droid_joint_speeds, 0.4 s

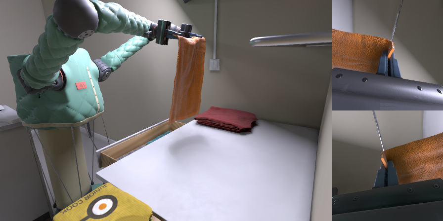R joints 114 25 -88 117 41 -114 6, 737 -3 1368, 90 -35 -27, -25 9 -96, 4. L joints 141 52 -125 120 46 -36 -10, 810 178 1367, 90 -35 -27, 25 -10 96, 3. Torso joints 650. Base. Camera 966 -914 1285, -31 91 -29, 95 31 -4

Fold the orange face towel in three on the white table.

[0.08, 0.02, -0.06, 0.03, 0.12, 0.02, 0.08, 0.95, 0.04, -0.01, -0.01, 0.02, 0.09, -0.01, -0.05, 1.00, -0.002, 0.000, 0.000, 0.000]
